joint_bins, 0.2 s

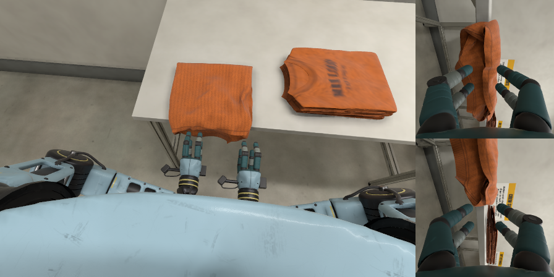R joints 25 33 -110 103 -66 -98 116, 343 -104 808, 100 0 -8, 8 0 100, 39, tips 18 -28 131, 19 28 131, -19 28 130, -19 -28 131. L joints 27 27 -109 97 -62 -97 -64, 364 76 798, 100 1 -9, 9 0 100, 40, tips 19 28 131, 19 -28 131, -19 -28 131, -19 28 131. Torso joints 716. Base. Head 6 66. Camera 111 6 1392, 40 4 -91, 10 -99 0

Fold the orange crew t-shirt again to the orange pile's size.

129 130 129 130 129 129 127 91 128 128 128 128 128 128 128 128 128 128 128 128 130 126 130 126 130 130 127 91 128 128 128 128 128 128 128 128 128 128 128 128 128 128 128 128 128 128
